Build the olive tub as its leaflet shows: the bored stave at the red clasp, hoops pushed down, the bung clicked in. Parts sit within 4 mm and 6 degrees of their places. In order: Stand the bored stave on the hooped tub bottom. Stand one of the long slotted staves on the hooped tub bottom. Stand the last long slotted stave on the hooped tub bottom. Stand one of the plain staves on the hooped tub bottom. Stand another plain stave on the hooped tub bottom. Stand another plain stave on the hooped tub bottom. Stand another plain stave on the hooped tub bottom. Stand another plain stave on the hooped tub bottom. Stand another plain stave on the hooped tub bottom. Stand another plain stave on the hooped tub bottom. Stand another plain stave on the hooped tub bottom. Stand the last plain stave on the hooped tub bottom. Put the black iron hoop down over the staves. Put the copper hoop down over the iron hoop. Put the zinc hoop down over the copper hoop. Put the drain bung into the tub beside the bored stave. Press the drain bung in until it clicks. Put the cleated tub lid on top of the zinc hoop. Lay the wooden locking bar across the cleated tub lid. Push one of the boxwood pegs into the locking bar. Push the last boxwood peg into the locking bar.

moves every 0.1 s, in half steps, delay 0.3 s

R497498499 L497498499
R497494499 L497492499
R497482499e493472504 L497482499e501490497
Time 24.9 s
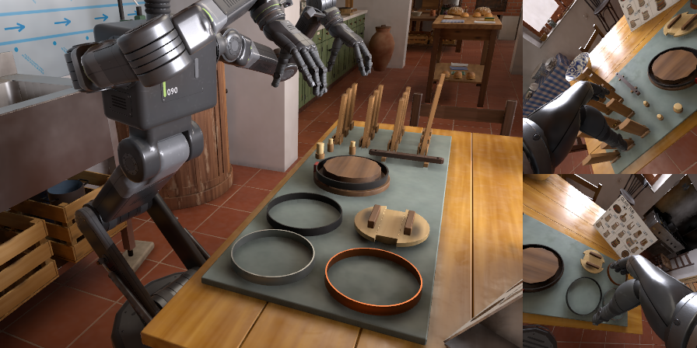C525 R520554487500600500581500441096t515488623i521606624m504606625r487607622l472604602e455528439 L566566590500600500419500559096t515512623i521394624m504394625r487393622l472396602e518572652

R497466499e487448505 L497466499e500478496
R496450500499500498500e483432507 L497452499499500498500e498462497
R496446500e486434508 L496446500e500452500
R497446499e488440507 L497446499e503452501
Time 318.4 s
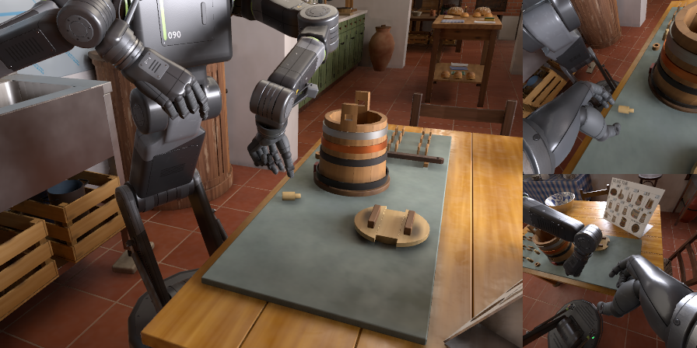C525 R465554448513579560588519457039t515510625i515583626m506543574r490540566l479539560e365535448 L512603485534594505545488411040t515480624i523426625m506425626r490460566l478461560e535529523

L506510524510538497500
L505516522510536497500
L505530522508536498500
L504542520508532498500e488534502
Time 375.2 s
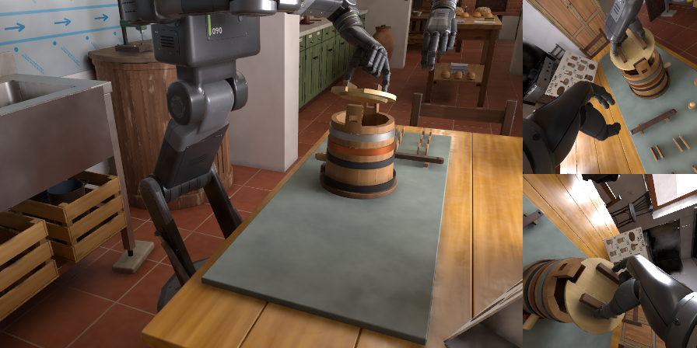C525 R563562516480591464587500450059t515496625i515594626m506545563r490543556l478542551e496506489 L613555547500600500540500591038t515480624i524427626m507427625r490460566l479461560e583502632

R508512518
R508506523502500499500
R502508512505500497500
R497510499510500494500
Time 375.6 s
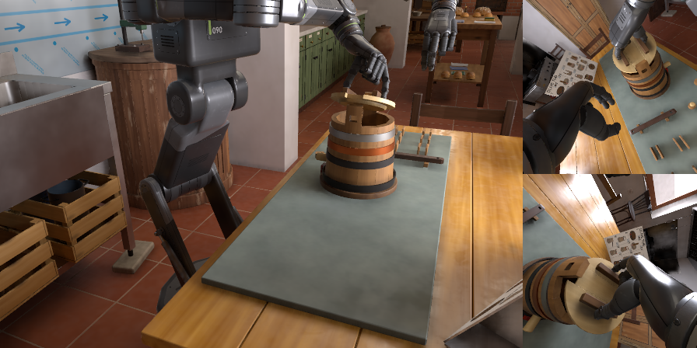C525 R564567518479590461587499450059t515496625i515594626m506545563r490543556l478542551e498512491 L613555547500600500540500591038t515480624i524427626m507427625r490460566l479461560e583502632

R492510490515500490500
R491510489518500488500
R490510490521500488500
R491510489524500486500e470514462
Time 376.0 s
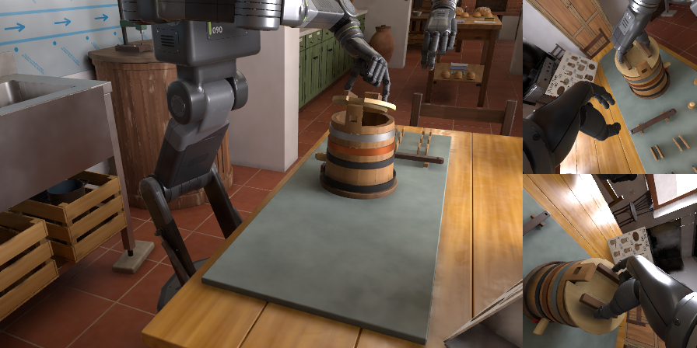C525 R565569520481592466587499450059t515496625i515594626m506545563r490543556l478542551e498514492 L613555547500600499540501591038t515480624i524427626m507427625r490460566l479461560e583502632

R491514489530500483500e462520457
R490518487530500483500
R490522490524500486500
R492514493516500491500
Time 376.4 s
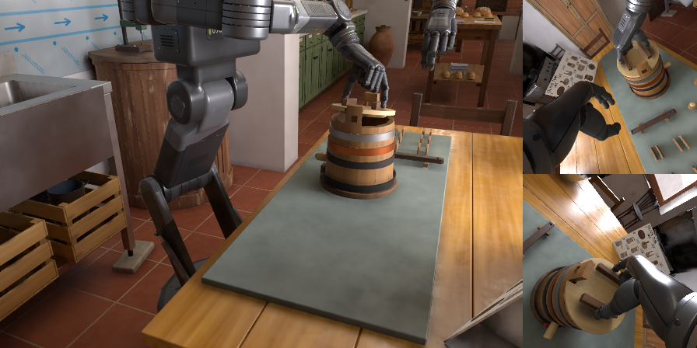C525 R564572518490598481586499450059t515496625i515594626m506545563r490543556l478542551e492517484 L613554547500600500540501591038t515480624i524427626m507427625r490460566l479461560e583502632

Rt499516502i501481501
hold
R498500501
hold
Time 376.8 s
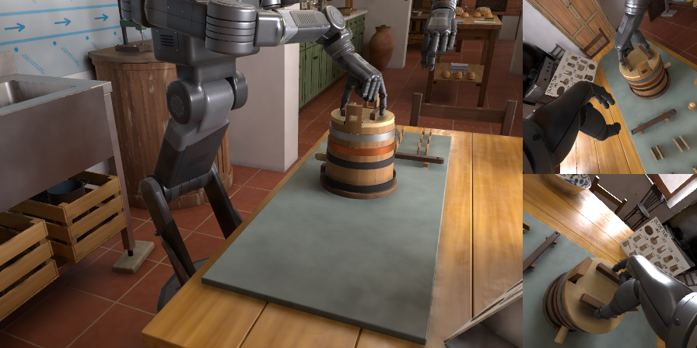C525 R564576517498600496586500450059t514496625i515594626m506545563r490543556l478542551e485522476 L613555547500600500540500591038t515480624i524427626m507427625r490460566l479461560e583502632

Rt501508501i501491501 L495506498
R497500499500500500500t501500500i501500500 L494524497
Rt500499500i500501500 L495548498
Rt500499500i500502500 L496570497
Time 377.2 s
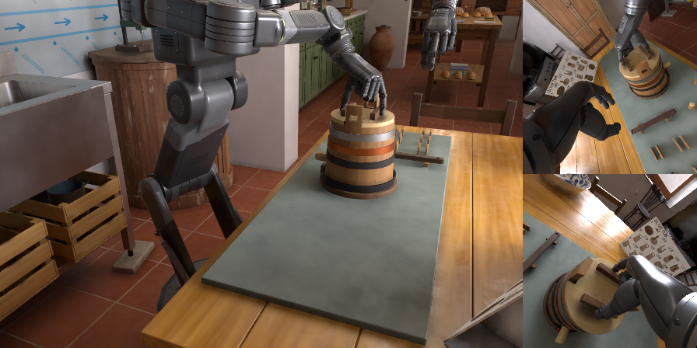C525 R564576517499600496586499450059t514496625i515594626m506545563r490543556l478542551e485522476 L613555547500600499540501591038t515480624i524427626m507427625r490460566l479461560e583502632

R497488502t500499500i500502500 L497586499
R496468500t500499500i500502501 L497594499e505536488
R497448499t500496499i500508498m500499504r500498504l500498503 L496598500e503534485
R497438499t501496499m500499506r500499504l500499503 L497596499
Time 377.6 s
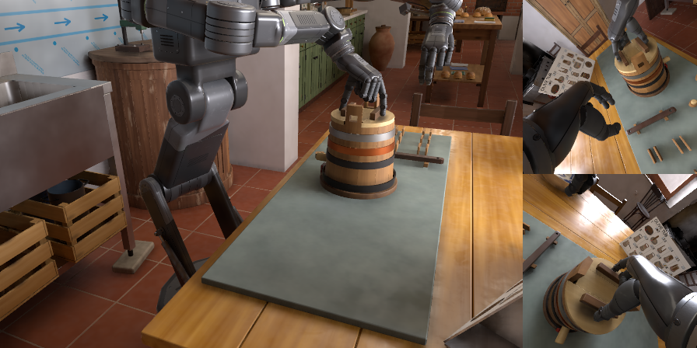C525 R564576517498600496586499450063t514493624i515597625m506545563r490543556l478542551e485522476 L612566547500600500540500591038t515480624i524427626m507427625r490460566l479461560e584506632

R489434488t501496499r500498507l501498506 L496600500
R476430470500496500500m500500506l500499504 L497598499
R458438445502492499500i500501500m500500506r500500504l500500503 L496598500
R445456425503490501500r500500502l500500502 L495590498e497546470
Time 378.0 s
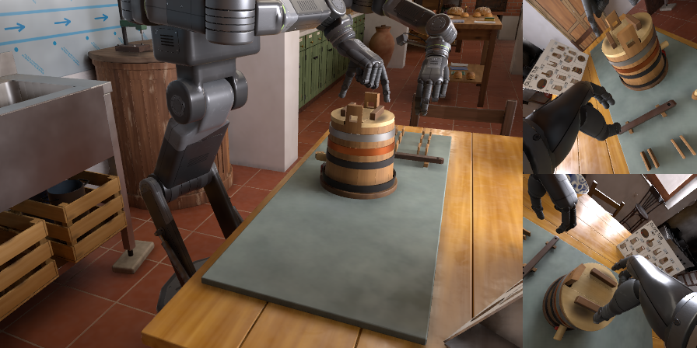C525 R564566517499600496586499450069t514490624i515604624m506544567r490542559l478541553e485518476 L612587547500600500540500591038t515480624i524427626m507427625r490460566l479461560e584514629

R434474411503488501500r500500502 L495576498
R430484406503488501500m500500501 L497560499501500497500
R431492408502488499500r500500502l501500501 L498536501
R432496410502488499500r500499501
